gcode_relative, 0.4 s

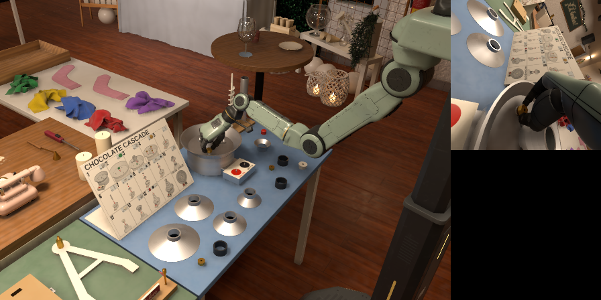R 742 155 120, 32 -9 -94, 27 96 0, 8, tips 15 37 148, 21 74 149, 9 54 75, -13 51 67. Base. Camera -352 1136 1113, 59 -58 -56, -69 -72 3

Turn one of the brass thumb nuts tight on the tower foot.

G91 G1 X1.0 Y0.8 Z0.2 A0.4 B0.1 C-13.1 S0.0
M100 (thumb) 1.1 0.4 -0.9
